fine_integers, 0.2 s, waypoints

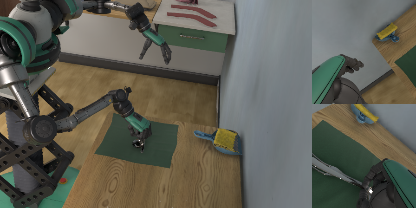R 499 -25 22, 0 2 -100, 100 -4 0, 0, tips 18 36 106, 19 52 108, 7 44 64, -10 42 58, -22 41 52. L 484 239 265, 0 0 -100, -100 0 0, 96, tips 15 12 123, 21 -106 124, 4 -106 125, -13 -107 122, -28 -104 102. Base. Camera 720 -1287 993, -11 84 -53, 98 19 9
49916,-2499,2181,-22631,-21636,-182,0,1772,3595,10613,1948,5194,10755,663,4446,6444,-976,4217,5753,-2184,4140,5216,48379,23884,26473,-22219,22208,6,9600,1513,1200,12309,2106,-10569,12422,400,-10624,12529,-1251,-10687,12156,-2812,-10441,10220,0,0,0

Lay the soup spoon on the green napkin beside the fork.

49837,-2473,1618,-22618,-21665,-183,0,1839,3963,10470,1999,4871,10570,661,4448,6435,-987,4144,5800,-2125,4049,5308,48382,23887,26464,-22223,22203,-5,9600,1513,1200,12309,2106,-10569,12422,400,-10623,12529,-1251,-10687,12155,-2812,-10441,10219,55,12,-7
